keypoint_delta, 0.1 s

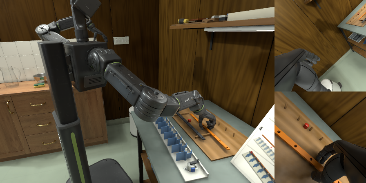R 339 485 690, 1 100 -5, 99 0 15, 26, tips 13 21 104, 20 59 105, 5 59 105, -8 34 56, -18 33 50. L -297 79 1291, 0 100 -1, -99 0 -17, 81, tips 13 10 103, 18 -89 104, 3 -90 105, -11 -90 102, -24 -88 86. Camera 1310, -1 36 93, 100 4 0

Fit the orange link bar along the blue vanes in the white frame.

R501500500504499501494499500t500504500i500496500m500496500r500500500l500500500 Lt500500500
